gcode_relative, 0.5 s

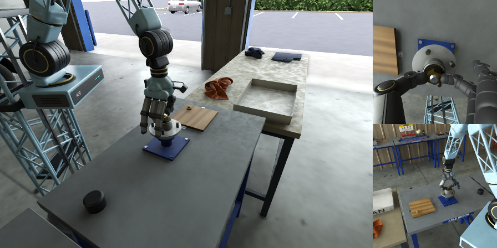R 555 -168 141, 1 0 -100, -39 -92 0, 24, tips 0 -26 157, 30 95 177, 0 22 159, -30 94 176. Camera 666 -818 545, -3 83 -55, 100 2 -2

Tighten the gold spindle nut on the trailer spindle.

G91 G1 X0.3 Y0.2 Z-0.2 A0.4 B0.2 C-53.2 S9.4
